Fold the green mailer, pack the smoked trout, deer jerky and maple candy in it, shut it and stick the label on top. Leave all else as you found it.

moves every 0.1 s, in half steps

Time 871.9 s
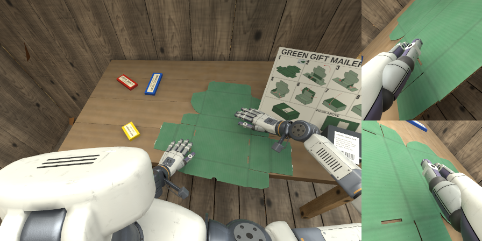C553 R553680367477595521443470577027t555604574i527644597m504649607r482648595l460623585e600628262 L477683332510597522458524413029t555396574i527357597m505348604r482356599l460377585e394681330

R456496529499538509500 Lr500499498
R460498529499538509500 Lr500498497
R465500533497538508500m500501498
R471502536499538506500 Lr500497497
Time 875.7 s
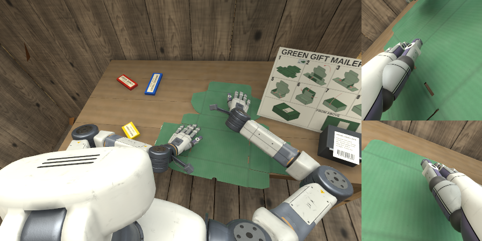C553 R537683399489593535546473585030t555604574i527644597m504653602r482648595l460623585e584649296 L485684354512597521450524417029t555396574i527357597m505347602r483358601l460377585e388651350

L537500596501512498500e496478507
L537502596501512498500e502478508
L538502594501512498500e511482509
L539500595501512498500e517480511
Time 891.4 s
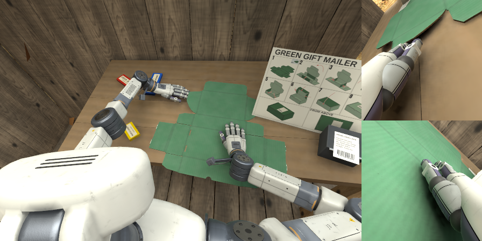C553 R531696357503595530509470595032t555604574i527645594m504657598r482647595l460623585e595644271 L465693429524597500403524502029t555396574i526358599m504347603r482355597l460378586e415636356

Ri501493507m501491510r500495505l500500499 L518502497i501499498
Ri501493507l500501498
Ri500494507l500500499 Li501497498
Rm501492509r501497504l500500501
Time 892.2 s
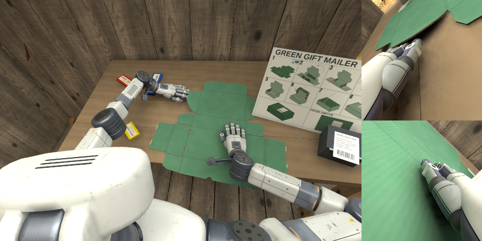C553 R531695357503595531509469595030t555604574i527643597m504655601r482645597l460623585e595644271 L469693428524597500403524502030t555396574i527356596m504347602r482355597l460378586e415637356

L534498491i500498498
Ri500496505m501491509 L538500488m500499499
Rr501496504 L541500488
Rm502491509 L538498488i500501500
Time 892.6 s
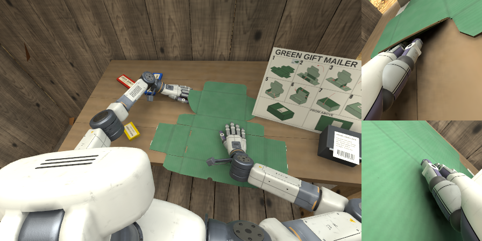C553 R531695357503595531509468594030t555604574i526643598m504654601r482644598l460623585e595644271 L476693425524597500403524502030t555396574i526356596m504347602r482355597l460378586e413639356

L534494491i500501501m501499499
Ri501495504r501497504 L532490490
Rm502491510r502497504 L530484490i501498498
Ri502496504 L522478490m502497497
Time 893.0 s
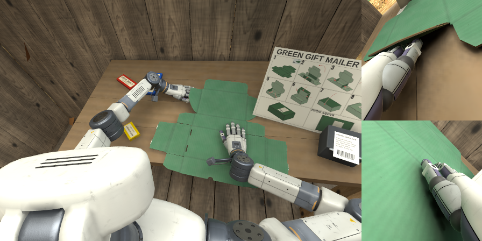C553 R531695357504595532510468594030t555604574i526643596m503654601r481645598l460623585e595644271 L481692424524597500403524501028t555396574i525359600m503348604r482355597l460378586e412639355

Rm503490510r502497503 L516474493i502498497
Ri502495506m503490510 L513472494m502497496
Ri502495506m504490510r503498503 L512476496i503497496m502497496
R496522495487496501500i503494507m504489511r503497503 Li503495494
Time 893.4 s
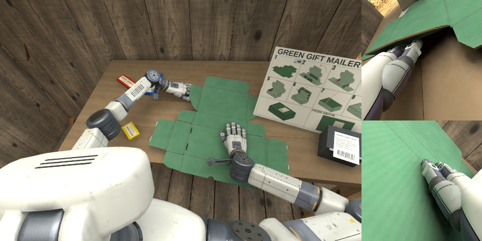C553 R531694357503594533510467594032t555604574i526645594m503655600r482645598l460623585e595644271 L482688423524597500403524501027t555396574i525360601m504348603r482355597l460378586e410638356

R496522495m504488512r503498502 Li504494493
Ri503493508r503496504 Li504494493m503497496
Rm505487513r503497503
Ri504492508 Li504494493
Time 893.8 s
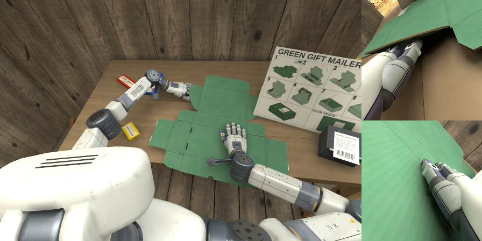C553 R531694357503594533510467594031t555604574i526645595m503655600r482645598l460623585e595644270 L482688423524597499403524501029t555396574i526358599m505346601r482355597l460378586e410638356

Li504494493
Ri504492509m505487513 L507494497i504495493m501498498
Ri504492509m505486514 Li504495493
Ri504491509 Lt499499500
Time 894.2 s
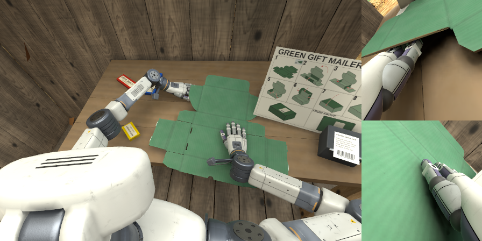C553 R531694357503594533511467594031t555604574i526645596m504654601r483644598l460623585e595644270 L482688423524597500403524501031t555396575i526356597m505345601r482355597l460378586e410638356

Ri504492508m505486514 Li504497495m500499499
Ri504491509m506486513r501498502 Lt500499499i504496493m500499499
Rm506486513 Lt501500499i504497494m500499498
Lt502500499i504495493m500498497
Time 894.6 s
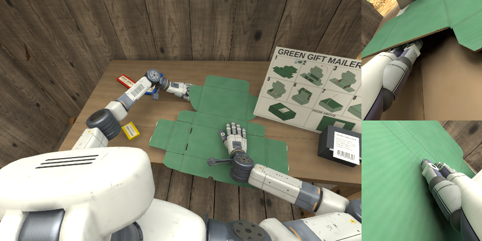C553 R531694357503594534511466594030t555604574i527644596m504654601r483644598l460623585e595644270 L482688423523597500403523501030t555396575i528356597m505346602r482355597l460378586e410638356

Rr500498502 Lt502500498i503496494m500498498
Lt501500499i503496492m500499499
Rm506486513 Lt501500499i503494490m499500500
Lt499500500i502495491m499502502
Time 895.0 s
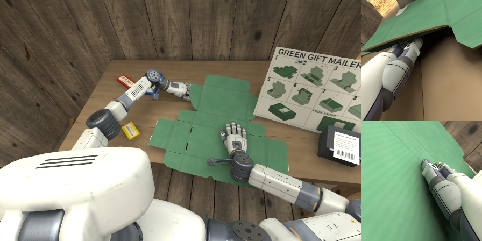C553 R531694357503594534511466593030t555604574i527644596m504654601r483643599l460623585e595644270 L482688423523597500403523501030t556396574i528358597m504345600r482355597l460378586e410638356

Ri504491509
Rr500499502
Rm506486514 Lt500500501i502494492m500501501
Ri504490510r500500501 Li502494493
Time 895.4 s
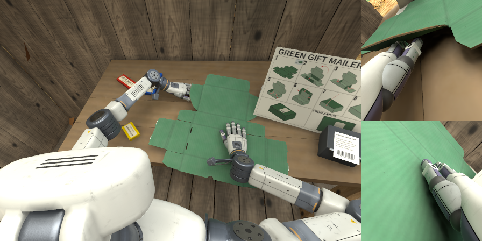C553 R531694357503594534511466593030t555604574i527644596m504654602r483644599l460623585e595644270 L482688423523597500403523501029t556396574i527358596m504347602r482355597l460378586e410638356

Rm506485514 Li503493492
Rr499500500 Li503495494
Rm506485513 Lt501500500i503495494
Rm506486513 Li503496495
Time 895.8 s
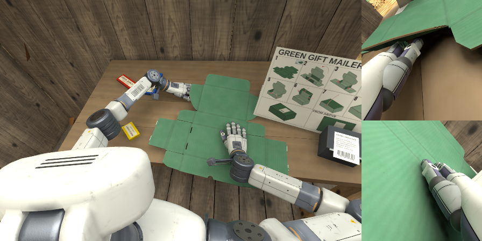C553 R531694357503594534511466593030t555604574i527644596m504653602r482644599l460623585e595644270 L482688423523597500403523501030t557396575i527357596m504347602r482355597l460378586e410638356

Rm506486513r500501499 Lt499500500
L506494499i503496496
Rr500501498
Rr499502497
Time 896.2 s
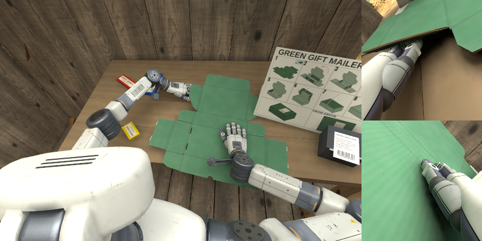C553 R531694357503594534511466593030t555604574i527644596m504654602r483645598l460623585e595644270 L482688423523597500403523501029t555396575i527358598m504347602r482355597l460378586e410638356

Rm506485513r500500499 Li503495493
Rr500501498 Li503494492
hold
Ri503490510m506485513 Li503494493
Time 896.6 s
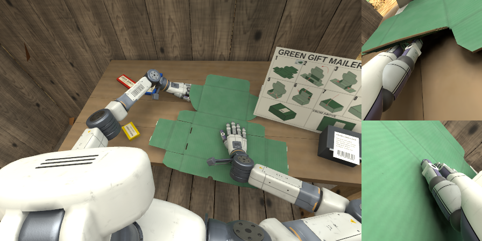C553 R531694357503594534511466593029t555604574i527643597m504653602r483644599l460623585e595644270 L482688423523597500403523501029t555396575i527357597m504347602r482355597l460378586e410638356

Rm506485514r500502497 Li503494493
Rr500502496
Rm506485514r499502496 Lt499499500i503494492
Rm506486513r499502496 Li503495493
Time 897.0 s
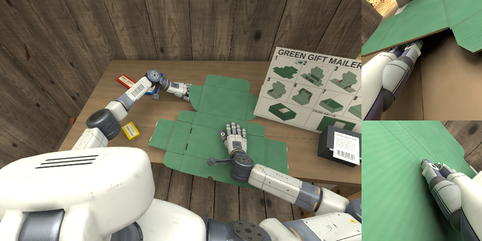C553 R531694357503594534511466593029t555604574i527643597m504653602r483644599l460623585e595644270 L482688423523597500403523501030t555396575i527356597m504347602r482355597l460378586e410638356

Rr499502495 Lt500500499i503495492
Rr500503493
Rr500503495 Lt501500499i503496493
Rr500499501 Lt499499499i503496494
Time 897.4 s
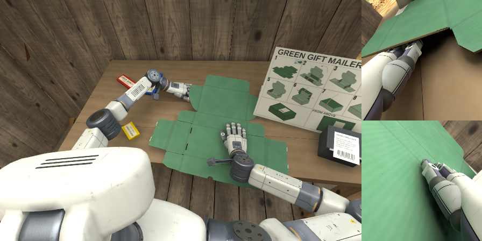C553 R531694357503594534511466593029t555604574i527643597m504653602r482647593l460623585e595644270 L482688423523597500403523501030t555397575i527356597m504347602r482355597l460378586e410638356

Rr500499502 Lt500499499i503495492
Ri503491509r500498504 Li503496494
Rr500499503 Li503495492m500499499
Rr500499502 Lt501499498i503496493
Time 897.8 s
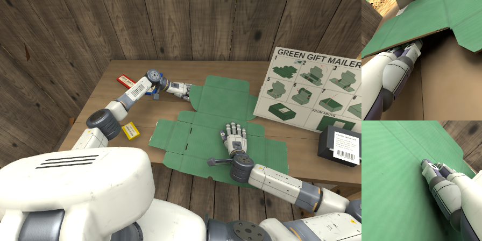C553 R531694357503594534511466593030t555604574i527643597m504653602r482646597l460623585e595644270 L482688423523597500403523501029t555396575i527357597m504347602r482355597l460378586e410638356

Li503495491
Rr500500499 Li503496492m501499499
Rm506486513r500500499 Lt501500498i502495491
Lt502500498i502496492
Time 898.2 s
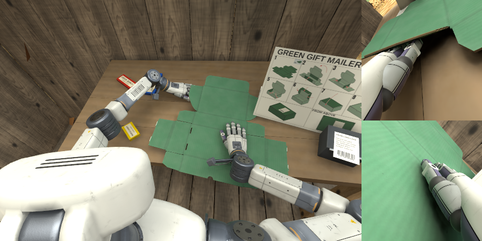C553 R531694357503594534511466593030t555604574i527643597m504653602r482645597l460623585e595644270 L482688423523597500403523501030t555396574i527356597m504346602r482355597l460378586e410638356

Lt501499498i502495490
Lt500499499i502495491
Lt500500499i503492486
Lt500500501i503494489m500501500
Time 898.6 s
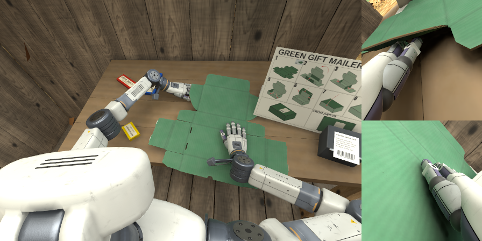C553 R531694357503594534511466593030t555604574i527644597m504653602r482645597l460623585e595644270 L482688423523597500403523501029t556395573i527357595m505346601r482355597l460378586e410638356

Lt500501501
hold
hold
Li503494493
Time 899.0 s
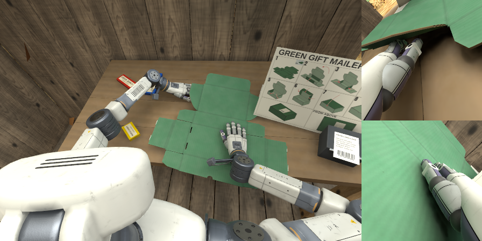C553 R531694357503594534511466593030t555604574i527644597m504653602r482645597l460623585e595644270 L482688423523597500403523501029t556396574i527357593m505347601r482355597l460378586e410638356

Li503494494m499500501
hold
Ri503490510
Li503496494
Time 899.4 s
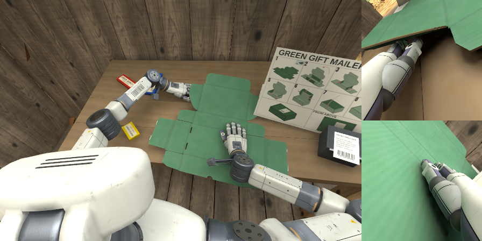C553 R531694357503594534511466593030t555604574i527644597m504653602r482645597l460623585e595644270 L482688423523597500403523501030t556396574i527355594m504347602r482355597l460378586e410638356

Li503496495
hold
Li503496495
Li503496495
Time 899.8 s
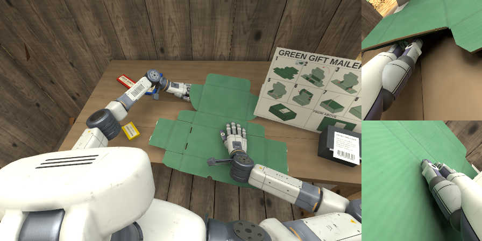C553 R531694357503594534511466593030t555604574i527644597m504653602r482645597l460623585e595644270 L482688423523597500403523501030t556396574i527356595m504347602r482355597l460378586e410638356

Li503496496
Li502497498
Li503496495
Lt499499500i503496494
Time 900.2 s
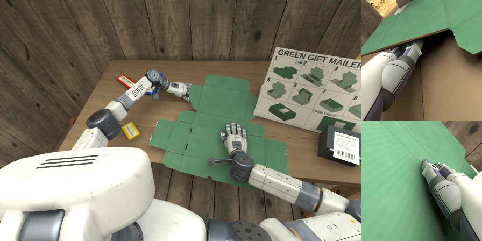C553 R531694357503594534511466594030t555604574i527643597m504653602r482645597l460623585e595644270 L482688423523597500403523501030t556397575i527356597m504347602r482355597l460378586e410638356

Li502496495
Lt500499499i502496494
Li502496494
Lt502500499i503493491
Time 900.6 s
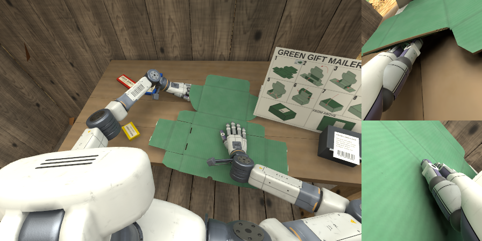C553 R531694357503594534511466593030t555604574i527643597m504653602r482645597l460623585e595644270 L482688423523597500403523501029t556396574i527358598m504347602r482355597l460378586e410638356

Li503494492
hold
Li503495493
Ri503490509
Rm506486514 Lt499500500
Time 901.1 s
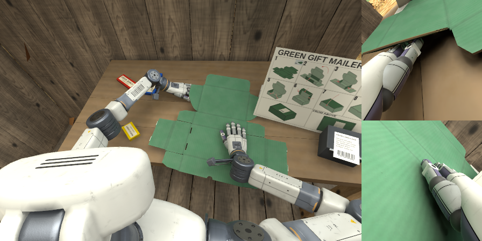C553 R531694357503594534511466593030t555604574i527643597m504653602r482645597l460623585e595644270 L482688423523597500403523501030t557396574i527357597m504347602r482355597l460378586e410638356

hold
hold
Ri502489510m506485514
Rm506484514
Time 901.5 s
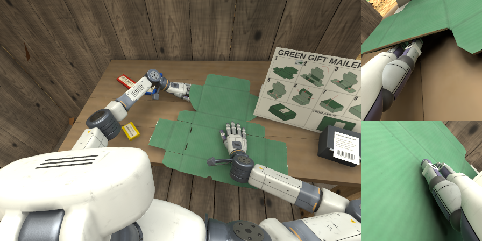C553 R531694357503594534511466593029t555604574i527643597m504653602r482645597l460623585e595644270 L482688423523597500403523501030t556396574i527357597m504347602r482355597l460378586e410638356

hold
Ri502489510m506486513
Ri502489510m506487512
hold
Rm506487512
hold
Rm506487511 Li502495492
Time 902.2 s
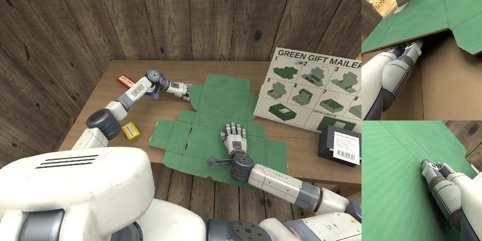C553 R531694357503594534511466593029t555604574i527642598m504653603r482645597l460623585e595644270 L482688423523597500403523501030t556396574i527357597m504347602r482355597l460378586e410638356

hold
hold
L502498501i502496494
Ri502489511 L501502503i502496494
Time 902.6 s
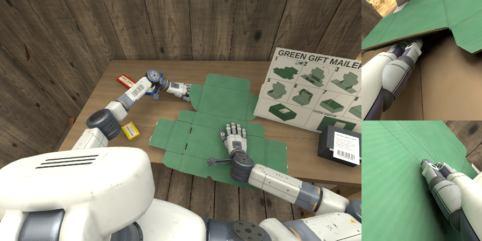C553 R531694357503594534511466594029t555604574i527642597m505653602r482645597l460623585e595644270 L482688423523597500403523502029t556396574i527357596m504347602r482355597l460378586e410638356

Rm505487512 L498504503
Ri502490511 L495504504
Ri502491509 L494506506
Ri502492509 L494508506
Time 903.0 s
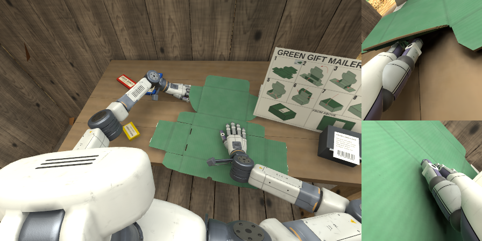C553 R531694357503594533510467594029t555604574i527643598m505653602r482645597l460623585e595644270 L481690423523597500403523502029t556396574i528357596m504347602r482355597l460378586e411638356

Ri502491509 L491508506
Ri502490510m505487513 L487508506i500496495
Ri502492508 L479508508
Ri501493507m505488512 L472506511i500496496
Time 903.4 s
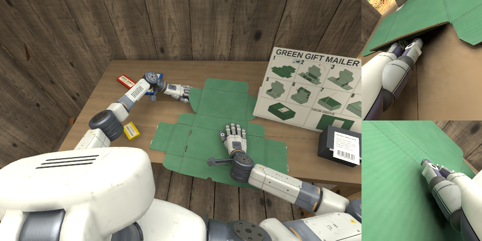C553 R531695357503594533510467594028t555604574i527642599m505652603r482645597l460623585e595644271 L478692425523597500403523502030t556396574i527356595m504347602r482355597l460378586e412639356

Ri501493506m505488511 L466502512
Ri501494505 L468500510i501498498
Rm504489510 L463502510i501497496
Ri501495505 L465502511
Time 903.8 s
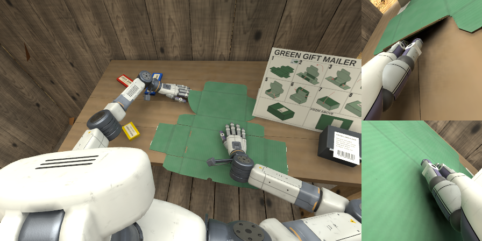C553 R531695357503595532510467594028t555604574i528641599m506653603r482645597l460623585e595644271 L471692427524597500403524502031t556396574i528354593m504347602r482355597l460378586e410639356

Ri500495505 L465502511
R499518497i500496505 L465502511i500500501
Ri500496504m503489510 L465504511
L465504511
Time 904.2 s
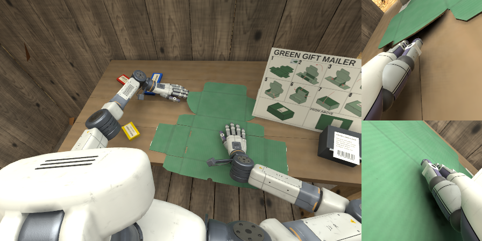C553 R531695357503595532509468594029t555604574i528642599m506653602r482645597l460623585e595644271 L464692428524597500403524502031t556396574i528353593m504347602r482355597l460378586e409638356

Ri499496504 L468496506500498500500i499503504
L467490496499494502500e408506497
Ri499496504m502489511 L466482486499490502500
Ri499496504 L476474471498486499500i500501501
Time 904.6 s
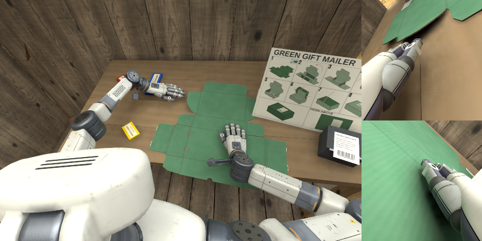C553 R531695357503595532509468594029t555604574i527642598m505653602r482645597l460623585e595644271 L456689427523597501403524497030t556396574i527356596m504347602r482355597l460378586e395638356

L484464462499484497500
Ri500497503m502489511 L485458455500482500500
L485454453500480500500
L484452450498478499500
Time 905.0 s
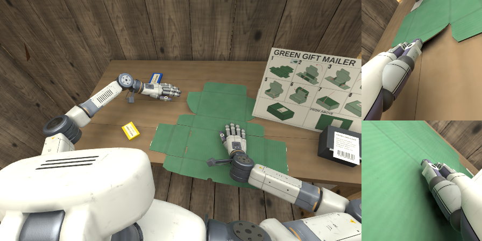C553 R531695357503595532509468594029t555604574i527643597m505654602r482645597l460623585e595644271 L453680418523597505404524483030t556396574i527356597m504347602r482355597l460378586e373636350

L484454450498480499500
Ri499497503 L491468466498486499500
L497488486
L503500499
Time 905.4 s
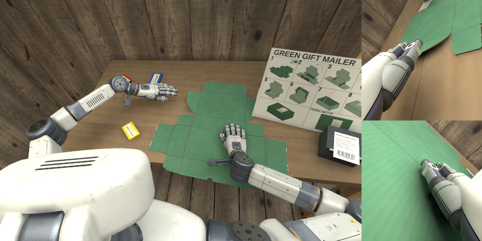C553 R531695357503595532509468594030t555604574i527643597m504654601r482645597l460623585e595644271 L451674412523597506406524475030t556396574i527356597m504347602r482355597l460378586e362632346

Ri500497504r500499501
Rr500499502 L501502503500500500500
Rr501499502 L501502503
Ri500497503
Rr501500501
